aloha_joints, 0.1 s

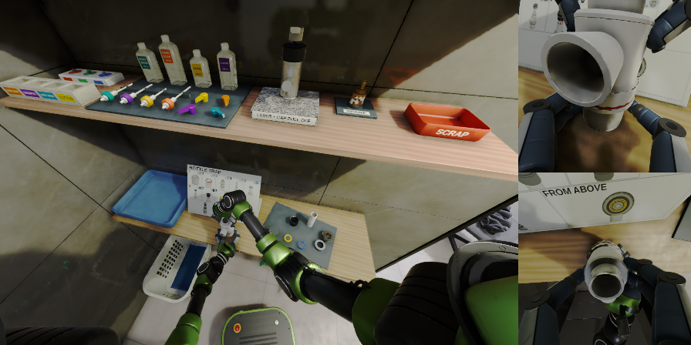R joints -32 21 75 27 -67 136, 544 117 115, 0 0 -100, -32 -95 0, 51, tips 0 -34 145, 12 34 147, -12 35 147. L joints -6 -9 66 115 -42 -32, 539 115 27, 97 -5 -22, -5 -100 0, 50, tips 0 33 144, 12 -33 146, -12 -35 146. Torso joints 808. Base. Camera 112 -8 934, 68 -7 -73, -11 -99 0
[-0.103, -0.158, 1.153, 2.016, -0.727, -0.552, 0.40, 0.000, 0.033, 0.144, 0.012, -0.033, 0.146, -0.012, -0.035, 0.146, -0.551, 0.374, 1.318, 0.466, -1.163, 2.372, 0.41, 0.000, -0.034, 0.145, 0.012, 0.034, 0.147, -0.012, 0.035, 0.147, 0.808, 0.000, 0.000, 0.000]

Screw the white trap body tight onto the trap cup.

[-0.110, -0.158, 1.144, 2.036, -0.713, -0.564, 0.28, 0.000, 0.005, 0.136, 0.012, -0.008, 0.139, -0.012, -0.007, 0.139, -0.552, 0.373, 1.321, 0.456, -1.152, 2.395, 0.30, 0.000, -0.032, 0.144, 0.012, 0.032, 0.146, -0.012, 0.032, 0.146, 0.808, 0.000, 0.000, 0.000]
